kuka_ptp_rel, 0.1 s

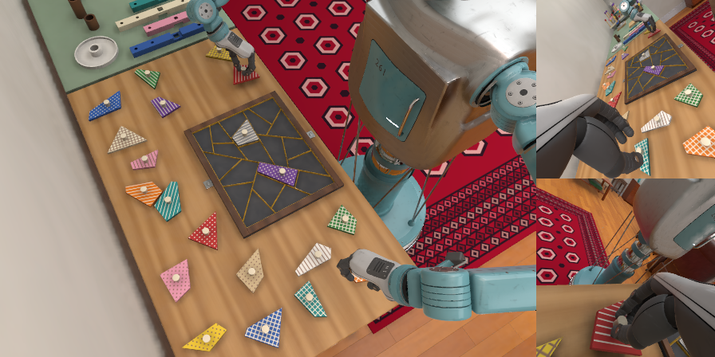R joints 52 72 -60 92 110 -91 -116, 346 -396 39, 0 0 -100, -63 77 0, 7, tips 15 35 124, 21 59 126, 4 55 125. L joints 69 78 -58 105 110 -66 -45, 449 341 181, 1 0 -100, -42 91 0, 25, tips 15 -27 124, 21 -67 125, 4 -67 126. Torso joints 287. Base. Camera 707 443 986, -22 -43 -88, -88 48 -1

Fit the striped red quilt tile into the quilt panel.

R: PTP_REL {A1 -0.41, A2 1.63, A3 0.84, A4 3.56, A5 1.74, A6 3.34, A7 6.16}
R: GRIP(0.0)
